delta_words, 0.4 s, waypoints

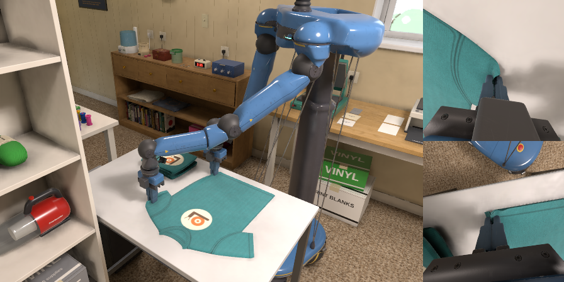R 28 809 1224, 0 100 0, 81 0 -59, 4. L -219 809 1024, 0 100 0, -81 0 59, 7. Base. Camera 823, 1 47 88, 100 -2 0

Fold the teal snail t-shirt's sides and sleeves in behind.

R left 1 down 1 away 1 tipaway 0 close 4 L down 1 tipaway 0 close 7 B500500500
